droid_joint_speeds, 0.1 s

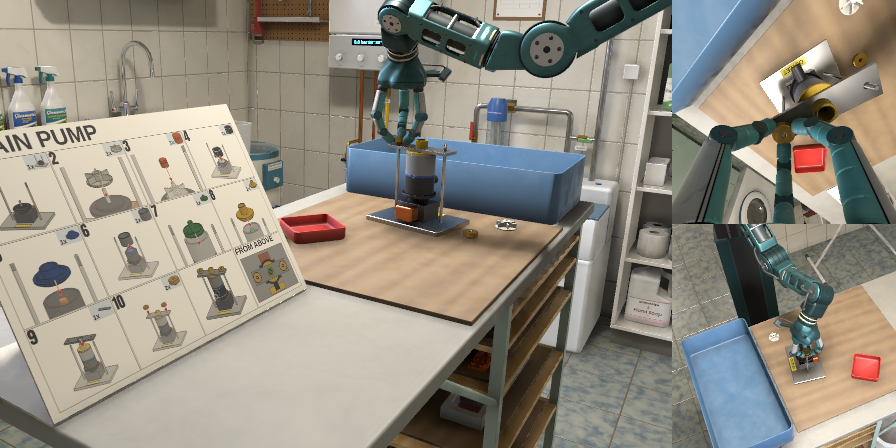R joints -25 49 61 -40 -101 -108, 605 169 176, 0 0 -100, -52 85 1, 22, tips 0 -20 153, 16 10 153, -17 10 152. Torso joints 812. Base. Camera -196 1160 371, 67 -68 -29, -71 -70 2

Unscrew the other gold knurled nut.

[0.15, -0.39, 0.80, 0.92, 0.76, -1.93, 0.95, 0.000, 0.012, -0.013, -0.013, -0.001, -0.013, 0.004, -0.002, -0.012, 0.000, 0.000, 0.000, 0.00]
